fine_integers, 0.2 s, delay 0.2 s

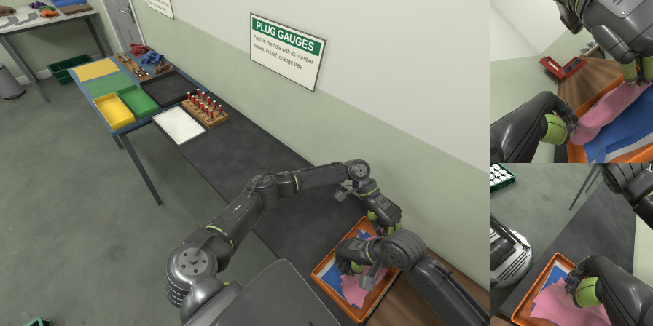R 393 14 90, -1 -31 -95, -1 95 -31, 0, tips 16 45 121, 21 57 125, 4 55 124, -12 51 122, -27 53 110. L 570 15 89, -1 -33 -94, 5 94 -33, 0, tips 16 -43 122, 22 -56 125, 5 -54 123, -13 -52 122, -28 -54 109. Base. Camera 47 41 794, 41 51 -75, 77 -64 -1
39252,1399,9047,150,-30891,4987,0,1622,4541,12129,2143,5726,12543,439,5483,12430,-1242,5135,12171,-2713,5346,10962,57010,1532,8869,745,30932,-5295,0,1587,-4342,12176,2152,-5577,12496,454,-5414,12346,-1261,-5174,12177,-2765,-5392,10949,0,0,0

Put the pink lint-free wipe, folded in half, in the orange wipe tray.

39256,2524,7558,142,-30608,6427,0,1689,5210,11880,2056,4747,12177,454,5241,12313,-1242,5127,12171,-2702,5344,10963,56949,2883,7485,759,30613,-6737,0,1672,-5148,11854,2061,-4705,12175,458,-5327,12303,-1262,-5231,12178,-2748,-5445,10949,-1,18,-3
